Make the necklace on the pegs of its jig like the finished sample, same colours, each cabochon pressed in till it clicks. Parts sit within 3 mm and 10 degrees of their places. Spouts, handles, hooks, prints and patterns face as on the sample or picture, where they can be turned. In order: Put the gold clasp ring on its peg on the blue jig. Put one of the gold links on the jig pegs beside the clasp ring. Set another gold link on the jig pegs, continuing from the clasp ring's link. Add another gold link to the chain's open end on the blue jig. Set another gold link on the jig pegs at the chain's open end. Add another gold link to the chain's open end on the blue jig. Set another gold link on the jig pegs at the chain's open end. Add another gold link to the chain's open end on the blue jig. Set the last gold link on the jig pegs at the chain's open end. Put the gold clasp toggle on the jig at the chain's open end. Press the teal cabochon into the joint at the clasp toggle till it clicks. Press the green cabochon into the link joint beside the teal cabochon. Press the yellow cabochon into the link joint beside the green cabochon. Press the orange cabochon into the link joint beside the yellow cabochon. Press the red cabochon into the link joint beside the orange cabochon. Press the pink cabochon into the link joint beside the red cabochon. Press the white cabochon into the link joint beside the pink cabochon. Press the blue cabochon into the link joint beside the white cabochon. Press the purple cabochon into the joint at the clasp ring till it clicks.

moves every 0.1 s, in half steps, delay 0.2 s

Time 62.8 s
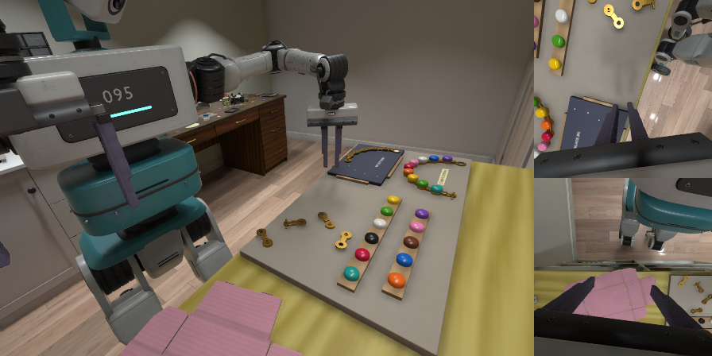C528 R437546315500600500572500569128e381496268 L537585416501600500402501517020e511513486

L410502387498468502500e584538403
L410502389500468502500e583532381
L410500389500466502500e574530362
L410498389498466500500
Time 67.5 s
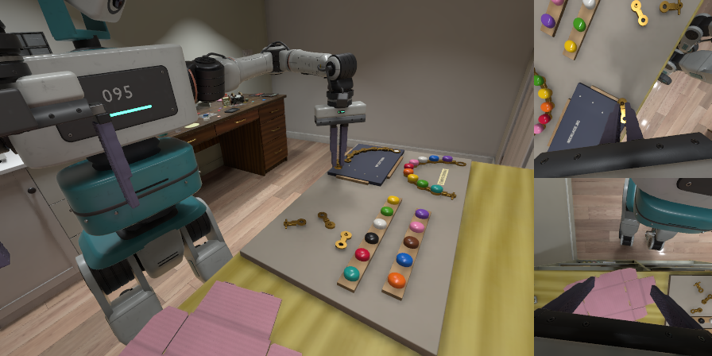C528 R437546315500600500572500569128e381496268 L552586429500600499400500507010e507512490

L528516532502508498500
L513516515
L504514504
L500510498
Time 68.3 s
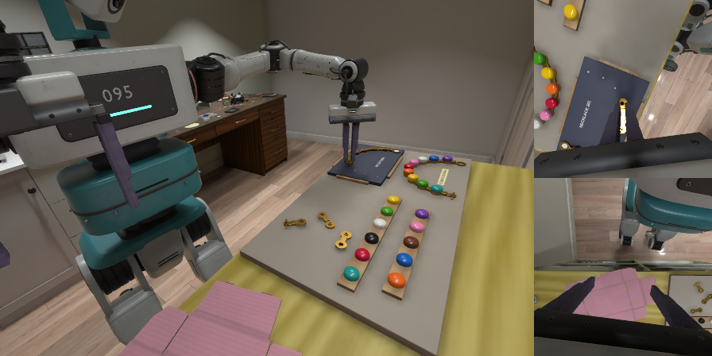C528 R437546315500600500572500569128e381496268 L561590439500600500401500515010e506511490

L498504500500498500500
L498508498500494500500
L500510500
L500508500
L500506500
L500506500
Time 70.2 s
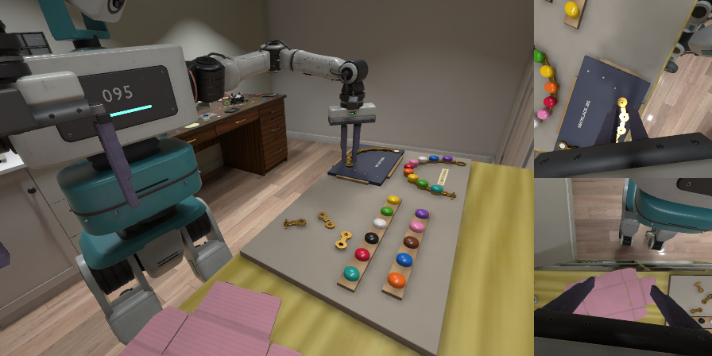C528 R437546315500600500572500569128e381496268 L561589439501600500401501512020e506511490

L489486475500496500500
L475494446500492500500
L461498418500486500500
L450500395500480500500
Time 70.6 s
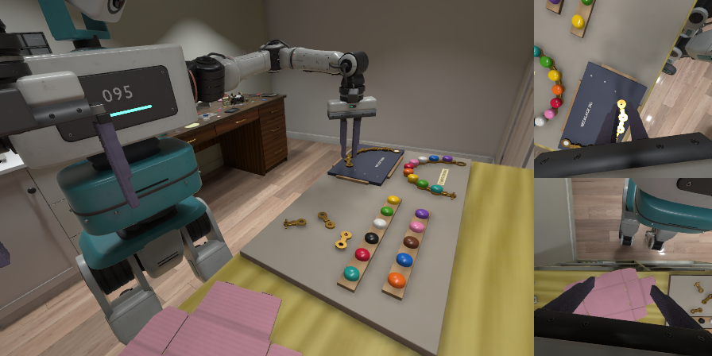C528 R437546315500600500572500569128e381496268 L558585432500600500400500509020e508511489

L445500383500478500500
L443502380500478502500
L443502378498478502500
L443500378498478500500e565528412
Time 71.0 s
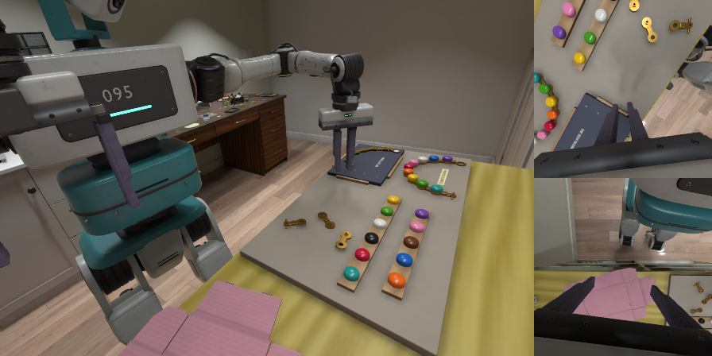C528 R437546315500600500572500569128e381496268 L546585408500600501400500493020e520516478

L445500381498478500500e560522399
L448502387498480500500
L452506399500482500500
L464508428500486500500
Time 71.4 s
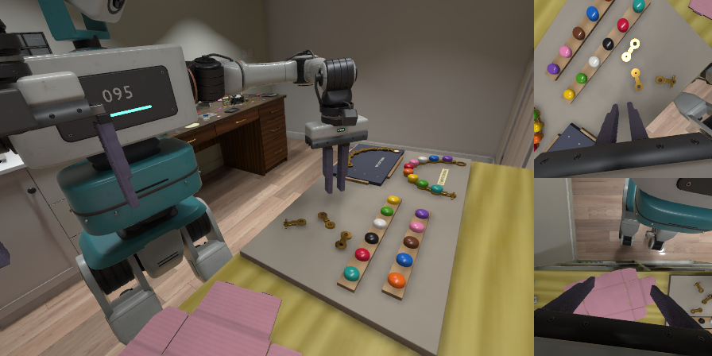C528 R437546315500600500572500569128e381496268 L534586381500600500403500478020e533522456

L478512457498492502500
L491512481
L498508494498498500500
L500504500
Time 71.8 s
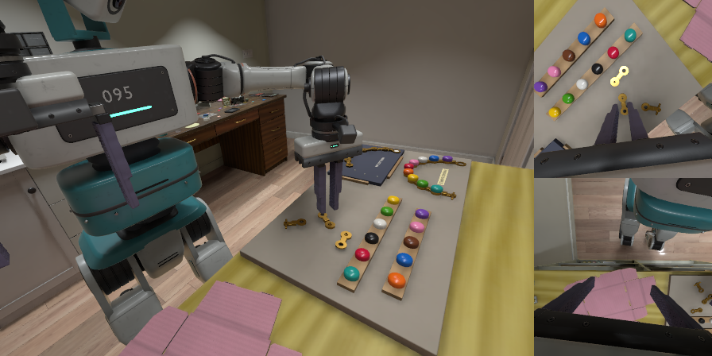C528 R437546315500600500572500569128e381496268 L528588370500600500404500471020e537525445

hold
hold
L500502500
hold
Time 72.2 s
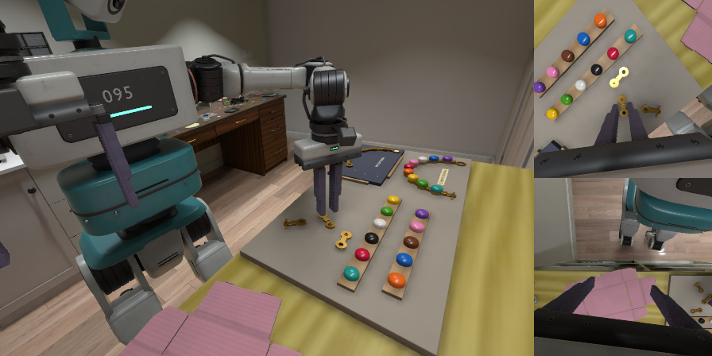C528 R437546315500600500572500569128e381496268 L528588370500600500405500470020e537525445

hold
L500510500
L502520500
L502526500
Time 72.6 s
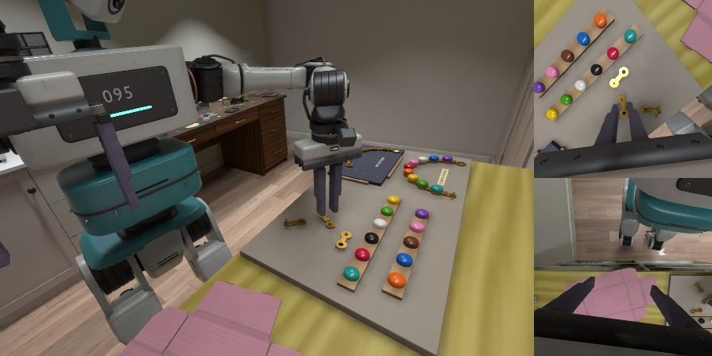C528 R437546315500600500572500569128e381496268 L528590370500600500405500470020e537526445

L500526498
L500520500
L500514500500500500480
hold
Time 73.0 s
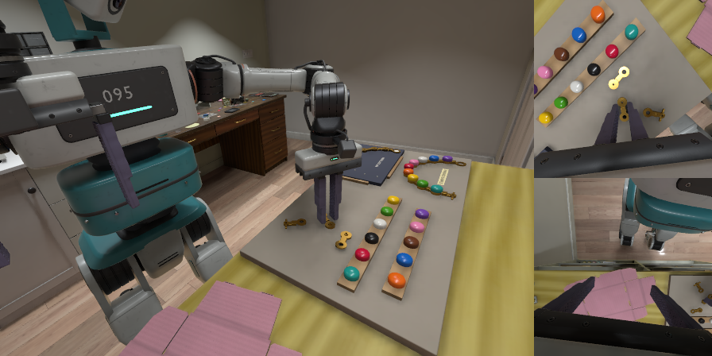C528 R437546315500600500572500569128e381496268 L528595370500600500405500470020e536527445

hold
hold
hold
hold
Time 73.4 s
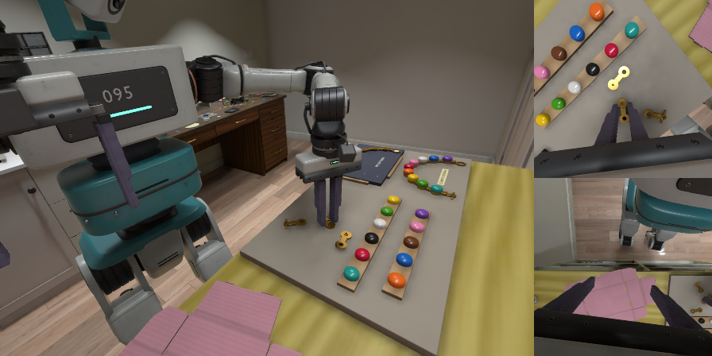C528 R437546315500600500572500569128e381496268 L528596370500600500405500470011e536528445

L500498500
L500488500
L500478500
L500466500
L502460504
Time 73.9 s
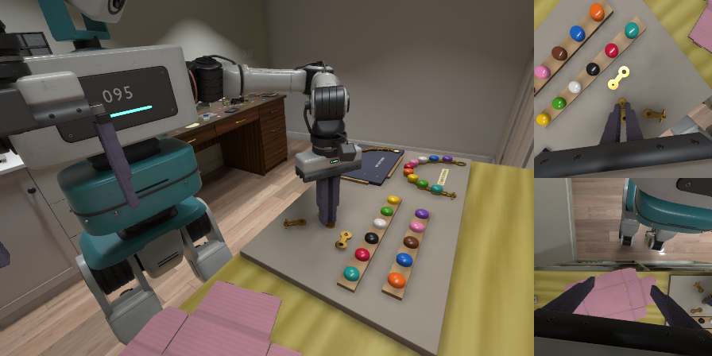C528 R437546315500600500572500569128e381496268 L528594370500600500405500470010e537527445

L509466517
L518476531500502500500
L531488554
L542496575500504500500
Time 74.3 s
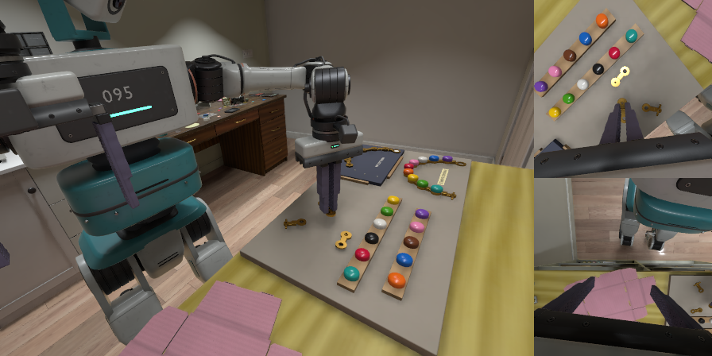C528 R437546315500600500572500569128e381496268 L530586372500600500404500471010e536524449

L549500593502504500500
L556500603502504500500
L560500606500506500500
L558500606500506500500
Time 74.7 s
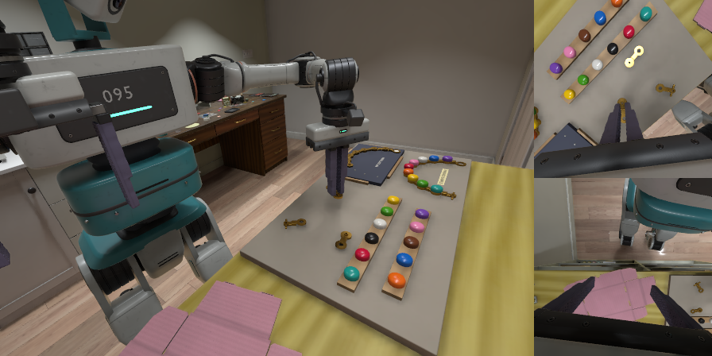C528 R437546315500600500572500569128e381496268 L539585390500600500404500473010e528520467

L558500606502506500500
L558502604502506500500
L553504591
L544506577500504498500
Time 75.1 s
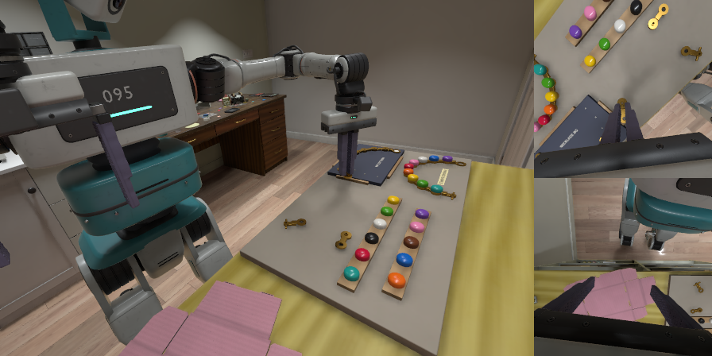C528 R437546315500600500572500569128e381496268 L552585414499600500403499478010e517515482

L529512554
L518516533
L509516517
L504514504
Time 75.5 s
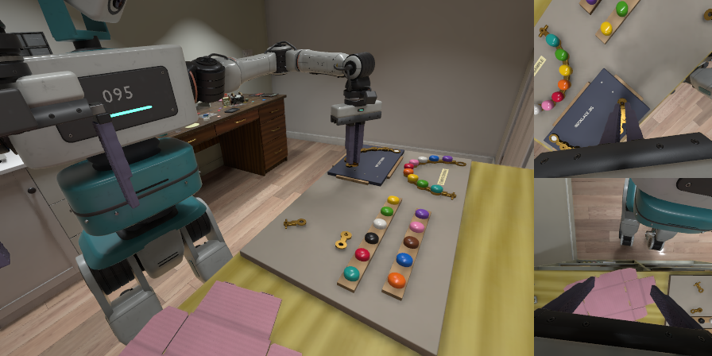C528 R437546315500600500572500569128e381496268 L561587429500600499402500480010e512513486

L500508500
hold
L500502500
hold
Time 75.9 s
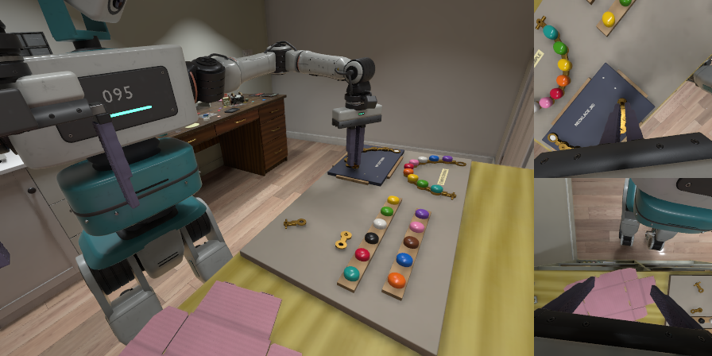C528 R437546315500600500572500569128e381496268 L561590430500600500402500480010e512512486

L500500500
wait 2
L500504500
L500508500
L500510500
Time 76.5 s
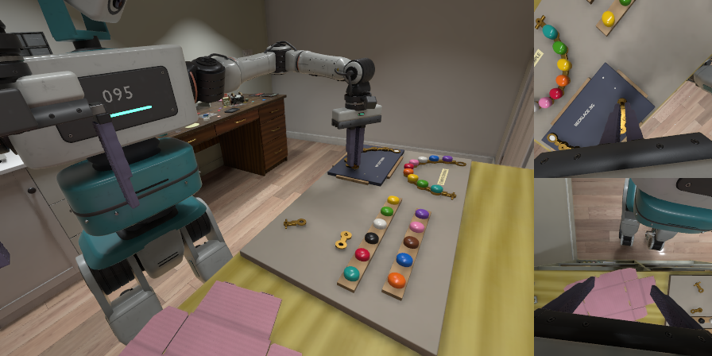C528 R437546315500600500572500569128e381496268 L561590430500600500402500480010e512512486

L500508500
L500506500
L500506500
L500506500
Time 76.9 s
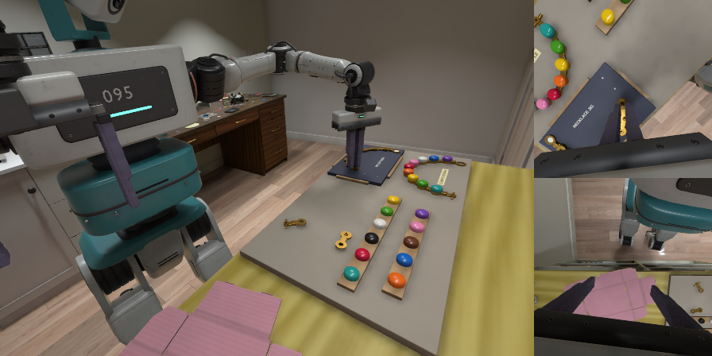C528 R437546315500600500572500569128e381496268 L561592430500600500402500480010e512513486

hold
hold
L500500500500500500510
hold
hold
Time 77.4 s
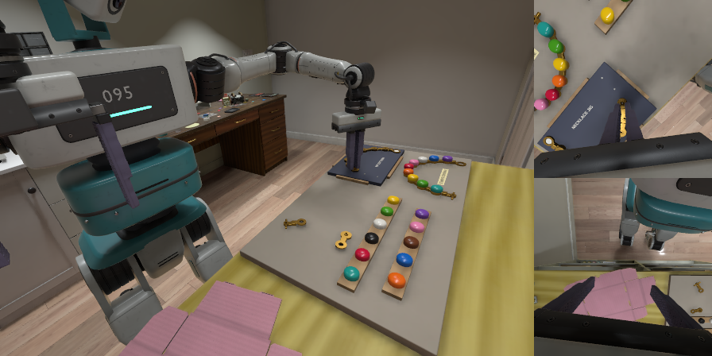C528 R437546315500600500572500569128e381496268 L561593430500600500402500480010e512513485

hold
hold
L500492500
L500482500
L500472500
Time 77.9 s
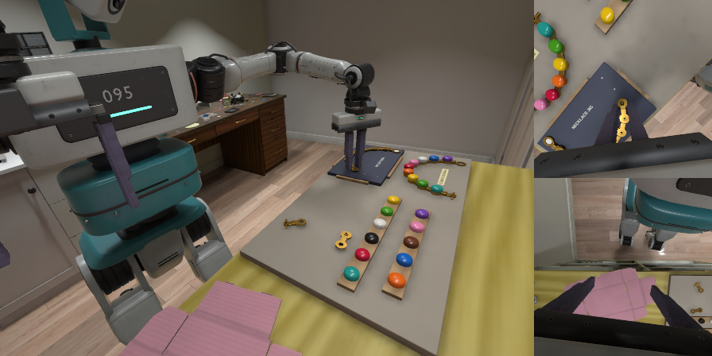C528 R437546315500600500572500569128e381496268 L561593430500600500402500480020e512513486

L498468498
L497474490500492500500
L491486477500480500500
L483494451500456500500
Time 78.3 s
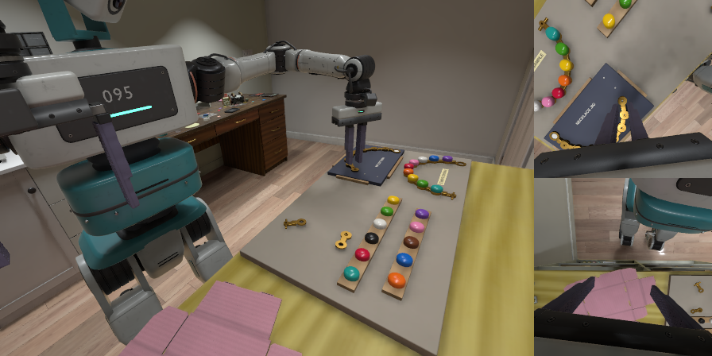C528 R437546315500600500572500569128e381496268 L561587429500600500402500479020e512512486

L472500424500430500500
L465502410500416500500
L466500404500410500500
L464500398500406502500
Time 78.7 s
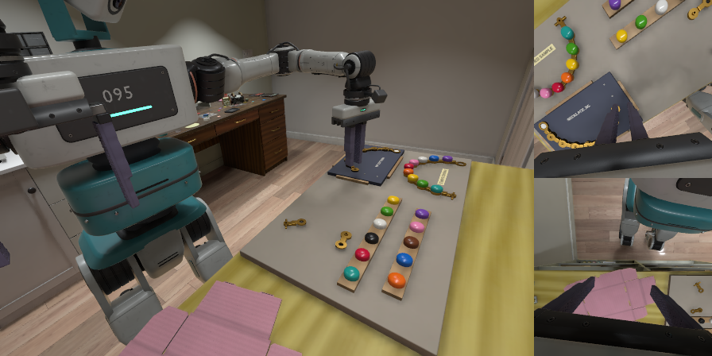C528 R437546315500600500572500569128e381496268 L557585417500600500418500442020e518516480

L462500396500402500500e552520431
L462500396498402500500e546516425
L462500396498402500500e543516420
L460500396500400500500
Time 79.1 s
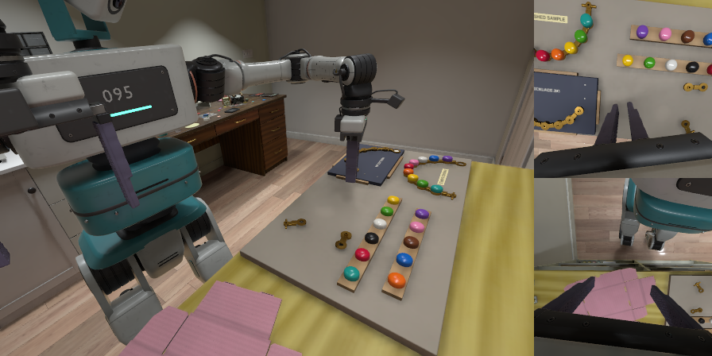C528 R438546315500600500572500569128e381496268 L548585394500600500477500403020e530521464

L460500392500398500500
L460502394498402500500
L464504402498408500500
L472508424498426500500
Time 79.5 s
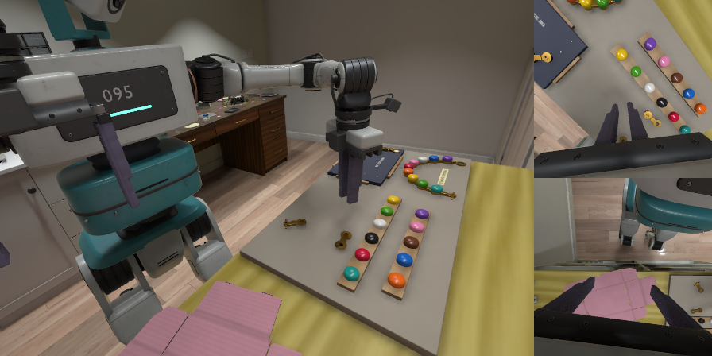C528 R437546315500600500572500569128e381496268 L540586370500600500550500413020e537525442

L483512451500452500500
L491512475500474500500
L496510492
L500506500
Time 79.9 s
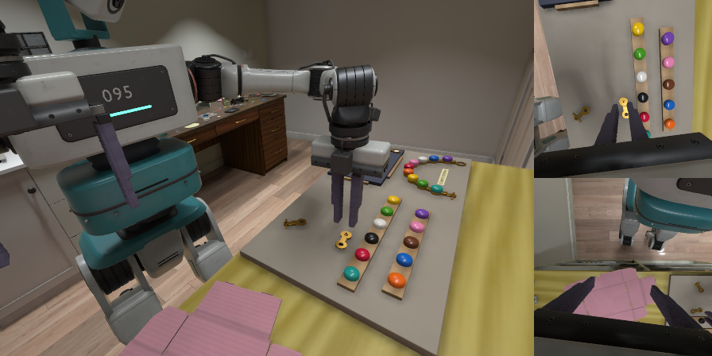C528 R437546315500600500572500569128e381496268 L534587356500600501584500446020e539528430

hold
L500502500
hold
hold
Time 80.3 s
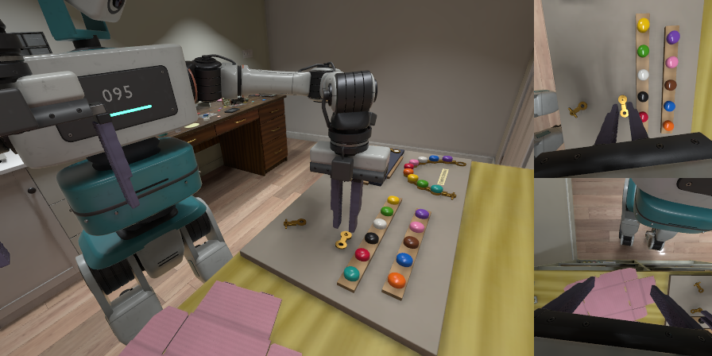C528 R437546315500600500572500569128e381496268 L534589355500600500585500447020e538528430

hold
L500510500
L502520500
L502526500
L500526500
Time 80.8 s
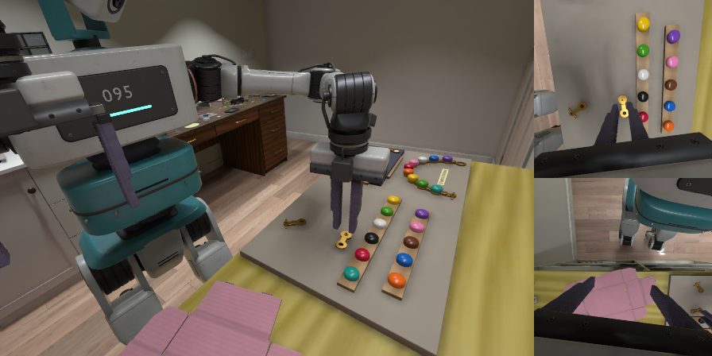C528 R437546315500600500572500569128e381496268 L534590355500600500585500447020e538529430

L500520500
L500512500500502500480
L500506500
hold
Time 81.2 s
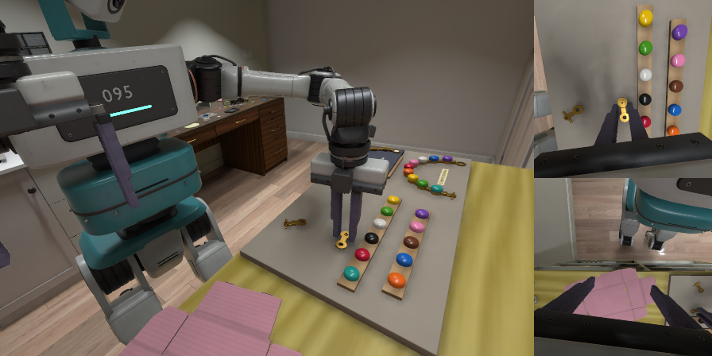C528 R437546315500600500572500569128e381496268 L534595355500600500585500447020e538531430

hold
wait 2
L500498500
L500490500
L500478500e502486500
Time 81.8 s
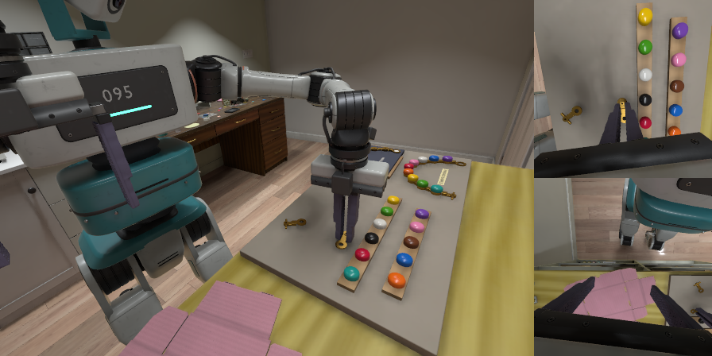C528 R437546315500600500572500569128e381496268 L534596355500600500585500447010e538531430

L500466502e504478504
L502460504500504500500e504478506
L509464517500516500500e501486516
L516474533500530500500
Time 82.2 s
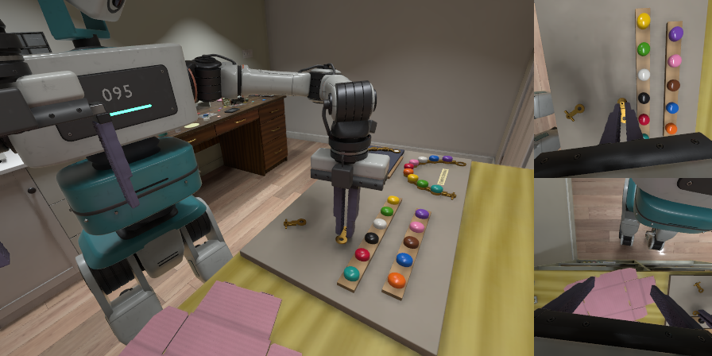C528 R437546315500600500572500569128e381496268 L534590356500600500584500446010e539527431

L526488562500552500500
L539498582500572500500
L546500599502586502500
L550500609502596500500
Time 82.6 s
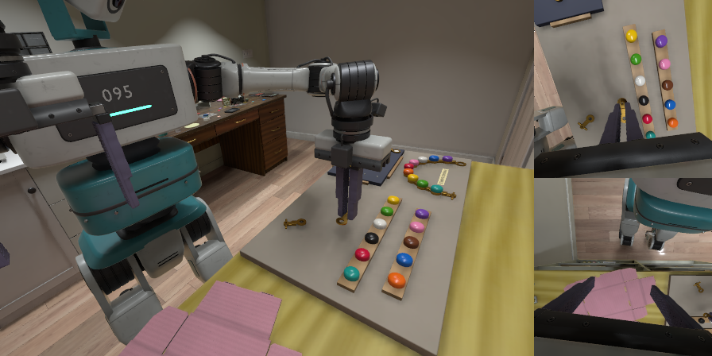C528 R437546315500600500572500569128e381496268 L539585366501600500564499423010e537525444

L552500611500598500500
L552500607500596500500
L550500605502596500500
L550500605502596498500
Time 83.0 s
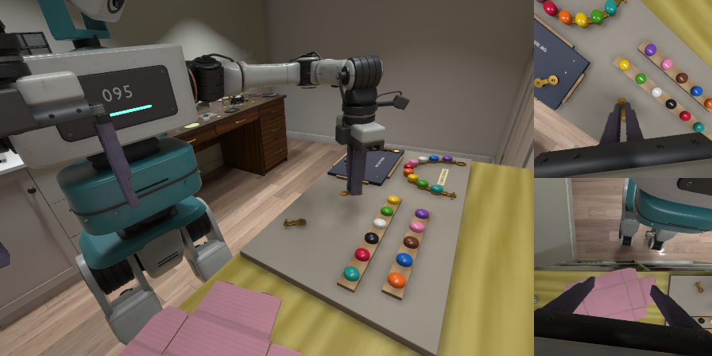C528 R437546315500600500572500569128e381496268 L550585390500600500498499400010e529521465

L548502601500590500500
L543504593500582500500
L534510574500568500500
L523516547502546500500
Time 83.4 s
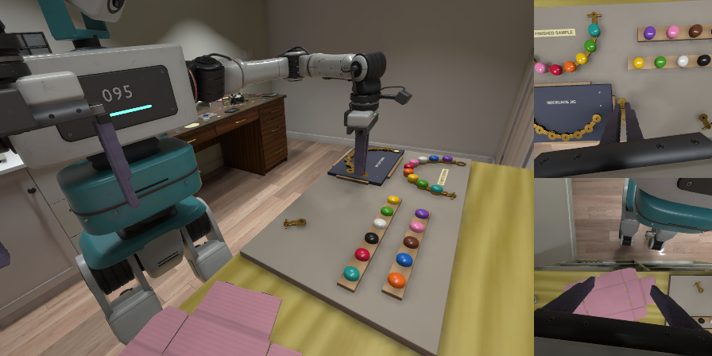C528 R437546315500600500572500569128e381496268 L561586412500600500435499424010e520516477

L513516525502526498500
L505514510
L500510504
L500506500
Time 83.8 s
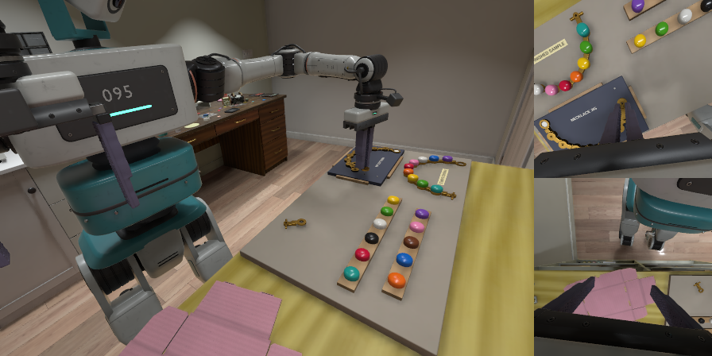C528 R437546315500600500572500569128e381496268 L565589422500600500415500447010e518515480

hold
L500502498
hold
hold
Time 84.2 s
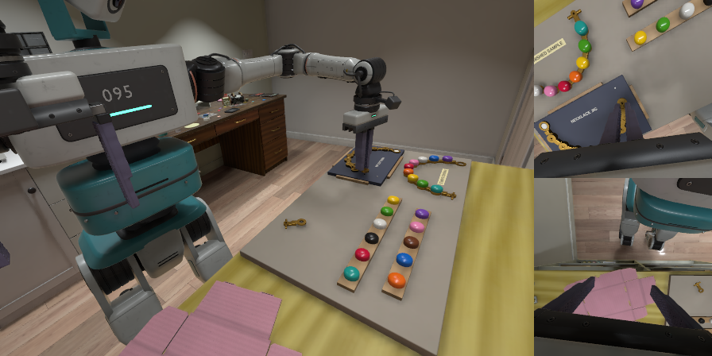C528 R437546315500600500572500569128e381496268 L565590422500600500415500447010e518515480

hold
L500504500500502500500
L500508500
L500508500
L500508500
L500508500
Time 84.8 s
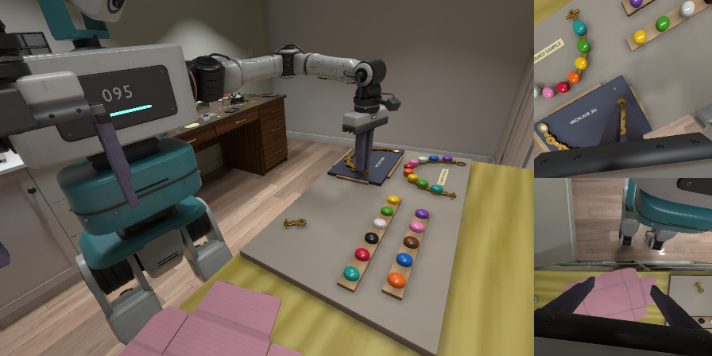C528 R437546315500600500572500569128e381496268 L565591422500600500414500448010e518516480

L500506500
L500504500
hold
hold
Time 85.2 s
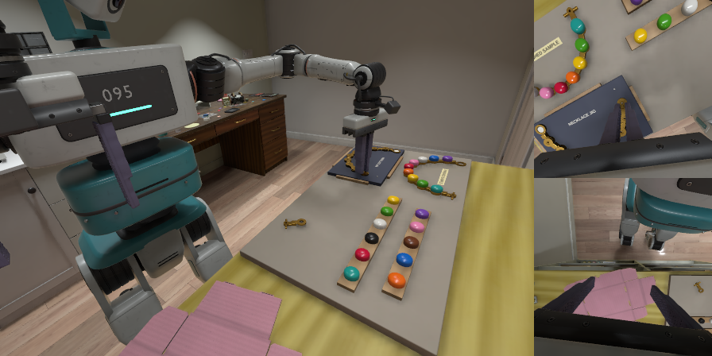C528 R437546315500600500572500569128e381496268 L565593422500600500414500448010e518516480

L500502500500500500510
hold
hold
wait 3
L500496500
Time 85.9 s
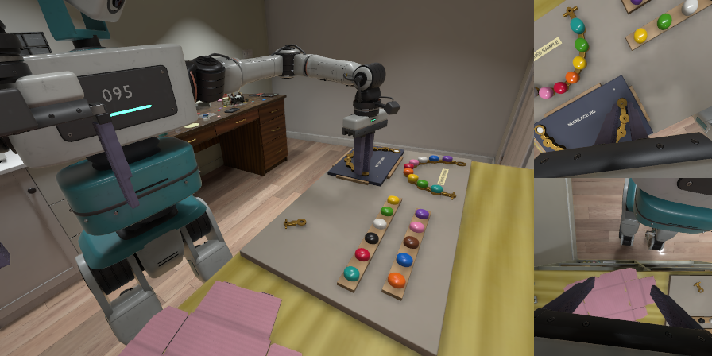C528 R437546315500600500572500569128e381496268 L565593422500600500414500448020e518516480

L500486500
L500476500
L500470500
L496472496500504500500
